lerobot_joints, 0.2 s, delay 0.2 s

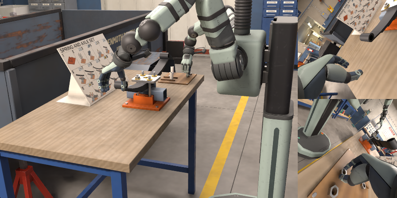R joints 140 60 0 78 34 -68 -157, 387 -460 821, 0 4 -100, -1 100 4, 6, tips 13 26 104, 13 53 105, 5 37 59, -8 34 52. L joints 168 10 -44 116 -36 -22 -37, 433 379 998, 0 0 -100, -97 25 0, 40, tips 37 -22 103, 17 -75 105, 6 -75 107, -11 -74 102. Torso joints 634. Base. Camera -108 1451 1388, 34 -88 -34, -94 -35 -3
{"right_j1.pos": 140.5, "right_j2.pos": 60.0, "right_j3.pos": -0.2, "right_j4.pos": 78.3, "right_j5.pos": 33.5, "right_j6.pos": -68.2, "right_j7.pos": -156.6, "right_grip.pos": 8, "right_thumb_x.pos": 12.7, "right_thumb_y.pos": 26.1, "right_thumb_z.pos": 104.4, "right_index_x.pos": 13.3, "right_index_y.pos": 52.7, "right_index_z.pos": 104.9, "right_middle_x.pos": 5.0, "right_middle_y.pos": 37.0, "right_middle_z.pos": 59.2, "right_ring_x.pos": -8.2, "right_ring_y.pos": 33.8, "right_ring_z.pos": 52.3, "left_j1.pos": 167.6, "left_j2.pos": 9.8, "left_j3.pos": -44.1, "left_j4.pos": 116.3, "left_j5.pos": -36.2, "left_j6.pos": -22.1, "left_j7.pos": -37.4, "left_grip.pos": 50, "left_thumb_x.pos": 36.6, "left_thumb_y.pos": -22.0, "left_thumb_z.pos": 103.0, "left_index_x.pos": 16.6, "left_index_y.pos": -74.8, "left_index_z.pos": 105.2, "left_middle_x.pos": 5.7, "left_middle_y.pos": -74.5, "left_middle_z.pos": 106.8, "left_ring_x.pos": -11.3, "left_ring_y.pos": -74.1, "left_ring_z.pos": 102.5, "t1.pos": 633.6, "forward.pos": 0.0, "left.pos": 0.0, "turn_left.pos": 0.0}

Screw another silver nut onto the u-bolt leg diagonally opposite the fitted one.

{"right_j1.pos": 142.6, "right_j2.pos": 59.3, "right_j3.pos": -1.3, "right_j4.pos": 78.6, "right_j5.pos": 34.3, "right_j6.pos": -69.2, "right_j7.pos": -156.6, "right_grip.pos": 0, "right_thumb_x.pos": 13.6, "right_thumb_y.pos": 37.6, "right_thumb_z.pos": 101.1, "right_index_x.pos": 14.4, "right_index_y.pos": 41.7, "right_index_z.pos": 102.0, "right_middle_x.pos": 5.0, "right_middle_y.pos": 37.1, "right_middle_z.pos": 54.7, "right_ring_x.pos": -8.2, "right_ring_y.pos": 33.8, "right_ring_z.pos": 49.3, "left_j1.pos": 167.6, "left_j2.pos": 9.8, "left_j3.pos": -44.2, "left_j4.pos": 116.4, "left_j5.pos": -36.2, "left_j6.pos": -22.1, "left_j7.pos": -37.4, "left_grip.pos": 50, "left_thumb_x.pos": 36.7, "left_thumb_y.pos": -21.9, "left_thumb_z.pos": 102.9, "left_index_x.pos": 16.2, "left_index_y.pos": -74.0, "left_index_z.pos": 105.1, "left_middle_x.pos": 6.0, "left_middle_y.pos": -73.6, "left_middle_z.pos": 106.6, "left_ring_x.pos": -11.2, "left_ring_y.pos": -74.7, "left_ring_z.pos": 102.5, "t1.pos": 633.6, "forward.pos": -0.1, "left.pos": 0.2, "turn_left.pos": 0.0}
